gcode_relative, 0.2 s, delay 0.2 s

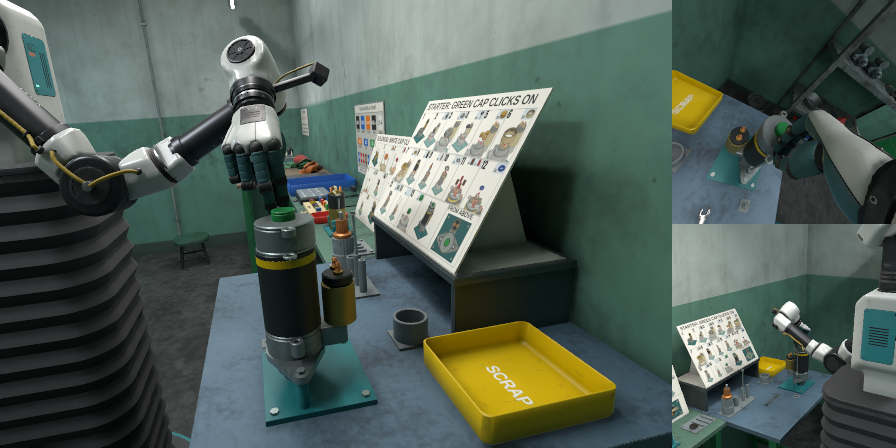R 485 -394 251, 7 -5 -100, -14 -99 4, 4, tips 16 35 125, 24 53 126, 6 55 126, -10 40 66, -21 39 59. Base. Camera 460 -959 361, 17 95 -25, 98 -20 -7

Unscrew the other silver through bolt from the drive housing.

G91 G1 X0.0 Y-0.1 Z-0.4 A-0.8 B1.0 C14.4 S0.0
M100 (ring) 0.0 0.0 -1.4
M100 (little) 1.0 0.0 -1.5
